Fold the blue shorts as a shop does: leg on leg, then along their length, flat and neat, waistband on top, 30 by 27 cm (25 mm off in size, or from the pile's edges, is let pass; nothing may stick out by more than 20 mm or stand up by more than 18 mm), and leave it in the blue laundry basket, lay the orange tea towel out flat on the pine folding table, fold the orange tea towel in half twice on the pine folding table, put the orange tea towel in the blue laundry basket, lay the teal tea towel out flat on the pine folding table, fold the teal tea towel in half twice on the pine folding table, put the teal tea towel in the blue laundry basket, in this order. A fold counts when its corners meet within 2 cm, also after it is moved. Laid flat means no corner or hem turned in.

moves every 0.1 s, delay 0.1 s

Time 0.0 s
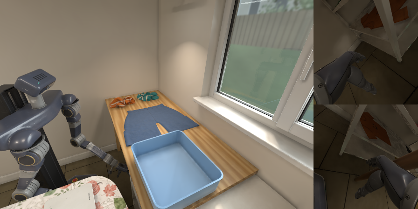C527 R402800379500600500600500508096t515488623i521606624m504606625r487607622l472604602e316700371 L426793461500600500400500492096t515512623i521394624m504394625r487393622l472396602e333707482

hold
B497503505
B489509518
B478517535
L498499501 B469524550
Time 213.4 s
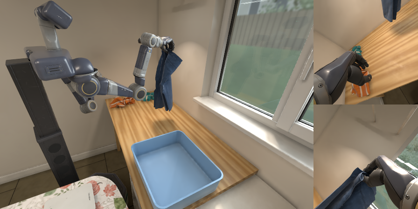C527 R518532508540574554543433560000t515537625i522552626m505551626r487547622l472549609e468585453 L398625548508600504411509455026t515473625i521433625m504433625r487433622l472430609e372627482

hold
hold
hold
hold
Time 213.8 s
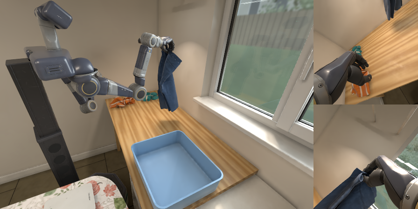C527 R518532508540574554543433560000t514537624i522552626m505551626r487547622l472549609e468585453 L398625548508600504411509455026t515473625i521433625m504433625r487433622l472430609e372627482

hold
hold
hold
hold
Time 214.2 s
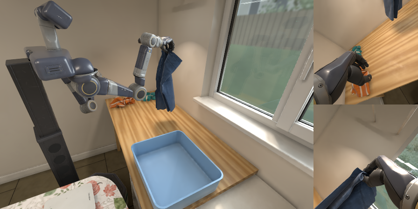C527 R518532508540574554543433560000t515537625i522552626m505551626r487547622l472549609e468585453 L398625548508600504411509455026t515473625i521433625m504433625r487433622l472430609e372627482

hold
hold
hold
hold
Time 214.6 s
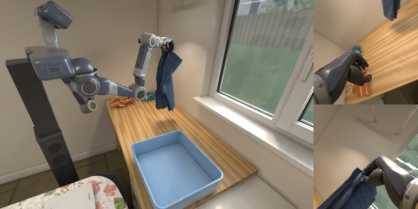C527 R518532508540574554543433560000t515537625i522552626m505551626r487547622l472549609e468585453 L398625548508600504411509455026t515473625i521433625m504433625r487433622l472430609e372627482

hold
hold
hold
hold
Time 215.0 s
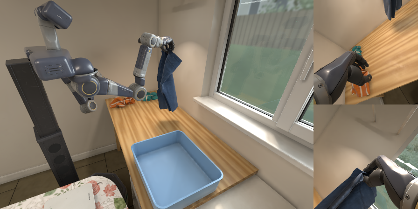C527 R518532508540574554543433560000t514537625i522552626m505551626r487547622l472549609e468585453 L398625548508600504411509455026t515473625i521433625m504433625r487433622l472430609e372627482

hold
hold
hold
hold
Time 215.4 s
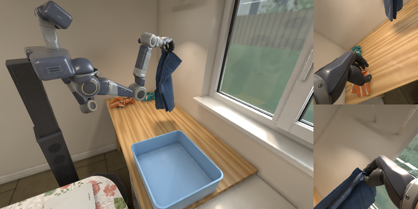C527 R518532508540574554543433560000t515537625i522552626m505551626r487547622l472549609e468585453 L398625548508600504411509455026t515473625i521433625m504433625r487433622l472430609e372627482

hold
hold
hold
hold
